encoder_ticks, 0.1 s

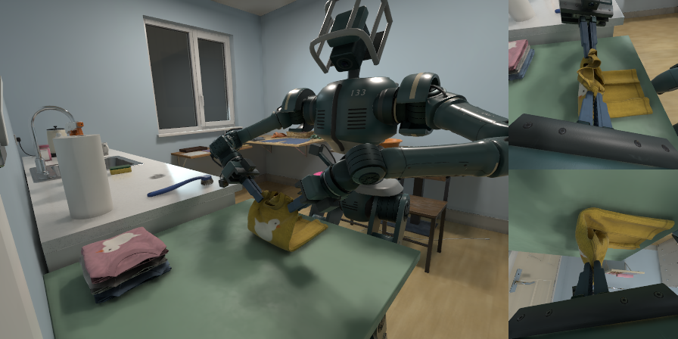R joints 58 44 -65 100 106 -57 -70, 461 -53 949, -1 78 -62, -94 -21 -26, 5. L joints 65 49 -76 100 -66 51 -73, 460 68 949, 0 -79 -61, -95 19 -25, 4. Torso joints 402. Base. Camera 918 419 1182, -66 -71 -23, -72 69 -5
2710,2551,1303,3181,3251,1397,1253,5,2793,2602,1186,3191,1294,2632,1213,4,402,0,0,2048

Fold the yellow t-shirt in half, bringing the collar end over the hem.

2690,2570,1311,3221,3239,1407,1181,0,2774,2622,1192,3233,1273,2617,1148,6,402,0,0,2048
